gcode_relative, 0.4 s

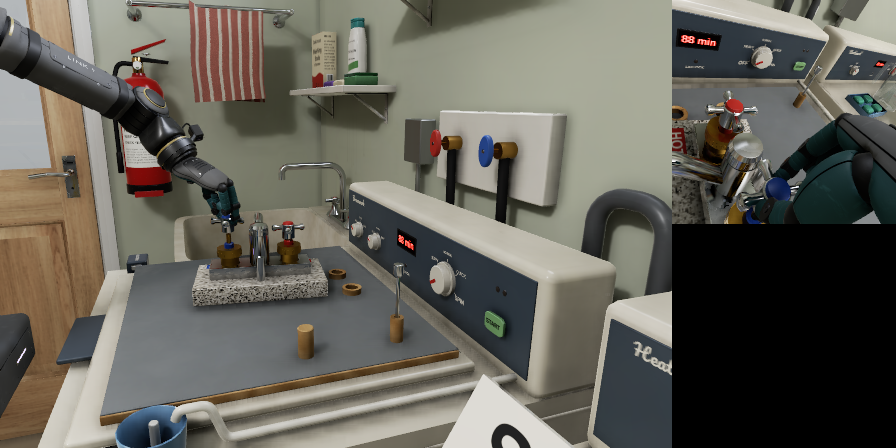R 487 171 147, 26 18 -95, 56 -83 0, 7, tips 13 26 104, 13 53 105, 6 37 53. Base. Camera 414 -615 335, 31 92 -25, 95 -32 0

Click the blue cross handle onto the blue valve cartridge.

G91 G1 X-0.1 Y-0.1 Z-8.2 A0.0 B0.0 C0.0 S0.0
